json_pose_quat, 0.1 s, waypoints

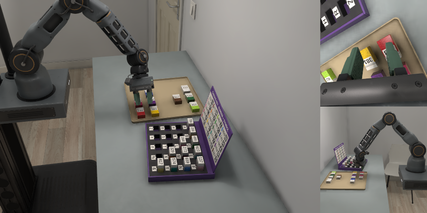R 511 -111 78, 6 -52 -85, -91 32 -26, 43. Base. Camera 383 -1138 804, 15 79 -59, 98 -18 2
{"arm": {"position": [0.511, -0.111, 0.078], "rotation": [0.123, 0.530, -0.804, 0.241], "gripper": 0.043}, "base": [0.000, 0.000, 0.000]}

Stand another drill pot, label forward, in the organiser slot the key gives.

{"arm": {"position": [0.494, -0.090, 0.075], "rotation": [0.221, 0.613, -0.710, 0.267]}}
